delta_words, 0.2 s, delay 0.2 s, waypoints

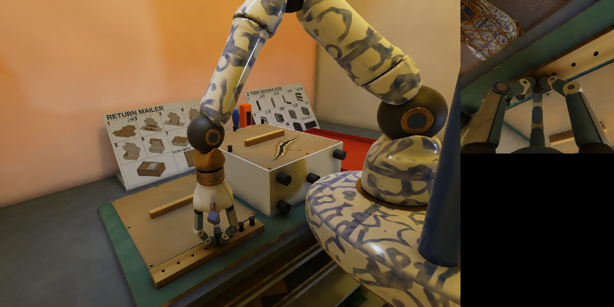R -57 389 484, 0 100 0, -90 0 43, 7, tips 0 -11 145, 10 6 144, -10 6 144. Base. Camera 434, -3 35 93, 100 7 0

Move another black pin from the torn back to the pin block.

R right 1 down 2 away 1 close 7t500501499i498499499m502499499 B500500500
